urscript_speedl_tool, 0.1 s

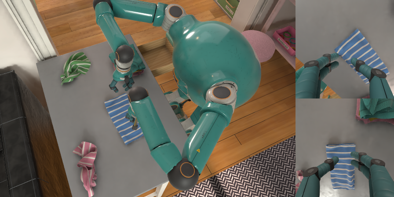R -111 942 592, -14 99 -6, 86 15 48, 29, tips 0 -23 145, 12 22 147, -12 22 146. L -20 943 415, 0 100 1, -97 0 25, 29, tips 0 24 146, 12 -23 146, -12 -22 147. Base. Camera 1740, 2 87 50, 100 -2 0

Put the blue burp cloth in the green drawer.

speedl(in_tool([0.000, -0.046, 0.006, -0.04, -0.02, -0.41]), a=5) # right
rq_move(195) # right
set_thumb([0.000, 0.000, 0.000]) # right
set_index([0.000, 0.000, 0.000]) # right
set_middle([0.000, 0.000, 0.000]) # right
speedl(in_tool([-0.013, 0.002, 0.000, 0.00, 0.00, -0.63]), a=5) # left
rq_move(196) # left
set_thumb([0.000, 0.000, 0.000]) # left
set_index([0.000, 0.000, 0.000]) # left
set_middle([0.000, 0.000, 0.000]) # left
set_base([0.000, 0.000, 0.00])
